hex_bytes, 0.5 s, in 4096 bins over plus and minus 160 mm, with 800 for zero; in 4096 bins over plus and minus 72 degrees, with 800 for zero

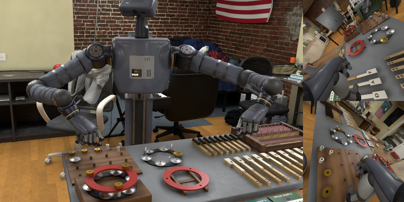R -232 520 1149, 3 100 -1, 93 -3 -37, 31, tips 16 15 107, 16 79 108, 6 44 74, -10 41 66, -21 39 59. L 383 452 1135, 0 100 0, 82 0 57, 31, tips 16 -15 107, 16 -79 108, 6 -44 74, -9 -40 66, -21 -39 59. Base. Camera 584, 1 27 96, 100 -3 0

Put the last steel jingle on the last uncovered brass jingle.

63460F8A57F0808793AD2800800800800800800800800800800800800800800800800800800800800800AE6800800800800800800800800800800800800800800800800800800
